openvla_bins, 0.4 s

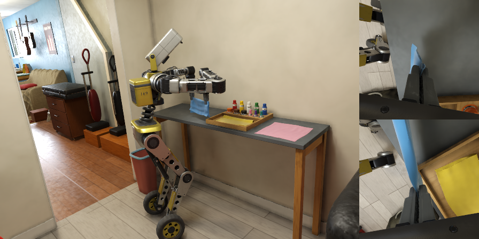R 186 -117 1866, 9 95 29, 89 -21 41, 3. L 95 -162 2041, 9 95 29, 89 -21 41, 2. Base. Camera 598, -9 -95 -29

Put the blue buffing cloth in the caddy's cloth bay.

128 128 128 128 128 128 0 128 128 128 128 128 128 0 128 128 104
